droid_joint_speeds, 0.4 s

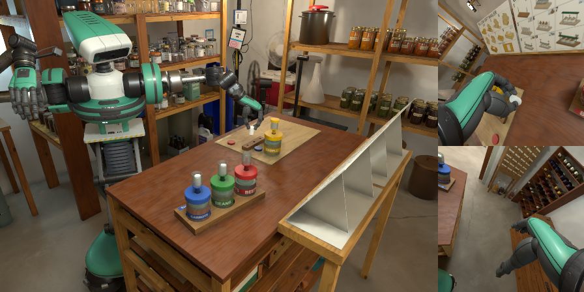R joints 98 64 -47 128 -94 108 -122, 376 -211 357, 0 0 -100, 100 0 0, 96, tips 15 -12 123, 21 106 124, 4 106 125, -13 107 122, -28 104 102. L joints -20 93 37 103 57 -102 87, 421 560 217, -1 1 -100, -18 -98 -1, 13, tips 15 -33 124, 24 -59 126, 6 -62 125, -10 -43 56, -22 -42 51. Torso joints 287. Base. Camera 1440 76 686, -85 28 -45, 31 95 0

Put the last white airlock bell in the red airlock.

[0.00, 0.00, 0.00, 0.00, 0.00, 0.00, 0.00, 0.00, 0.000, 0.000, 0.000, 0.000, 0.000, 0.000, 0.000, 0.000, 0.000, 0.000, 0.000, 0.000, 0.000, 0.000, 0.000, -0.48, 0.83, 0.18, -0.49, 0.59, 0.51, -0.04, 1.00, 0.000, 0.000, 0.000, 0.000, 0.000, 0.000, 0.000, 0.000, 0.000, 0.000, 0.000, 0.000, 0.000, 0.000, 0.000, 0.000, 0.000, 0.000, 0.000]
